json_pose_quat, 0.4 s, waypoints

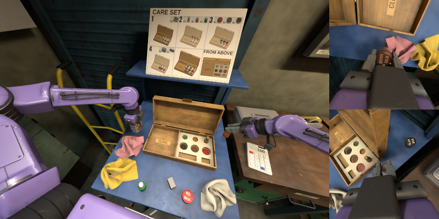R 550 -209 948, 34 58 -74, 86 -51 0, 17. L 445 268 926, -1 0 -100, -100 -3 1, 44. Base. Camera 129 22 1412, 70 20 -69, 27 -96 0
{"right": {"position": [0.550, -0.209, 0.948], "rotation": [0.178, -0.809, -0.464, -0.315], "gripper": 0.017}, "left": {"position": [0.445, 0.268, 0.926], "rotation": [0.003, 0.718, -0.696, 0.000], "gripper": 0.044}, "base": [0.000, 0.000, 0.000]}

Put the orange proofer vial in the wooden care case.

{"right": {"position": [0.484, -0.160, 0.958], "rotation": [0.159, -0.837, -0.408, -0.326], "gripper": 0.011}, "left": {"gripper": 0.038}}
